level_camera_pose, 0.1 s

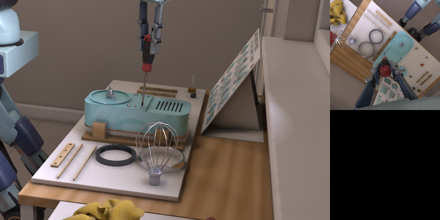R -22 344 1397, -1 100 1, -71 -1 71, 31. Base. Camera 1366, 2 35 93, 100 -6 0
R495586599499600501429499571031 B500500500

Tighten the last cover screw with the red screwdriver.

R495587599499600500443499582022
